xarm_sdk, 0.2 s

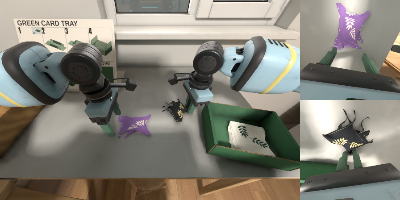R 537 -158 798, 0 0 -100, 99 15 0, 18. L 459 120 820, -4 -9 -99, -100 1 4, 78. Base. Head 0 46. Camera 242 0 1148, 70 0 -72, 0 -100 0
right.set_servo_cartesian([537.4, -158.0, 798.4, 179.9, 0.2, 98.3])
right.set_gripper_position(138)
left.set_servo_cartesian([459.0, 119.9, 820.0, 177.7, -5.4, -90.6])
left.set_gripper_position(600)
base.move(0.0, 0.0, 0.0)
head.move(-0.1, 45.8)

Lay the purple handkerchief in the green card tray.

right.set_servo_cartesian([537.4, -159.2, 802.5, 179.9, 0.2, 98.3])
left.set_servo_cartesian([458.9, 119.9, 820.3, 177.6, -5.3, -90.5])
base.move(0.1, -0.1, 0.0)
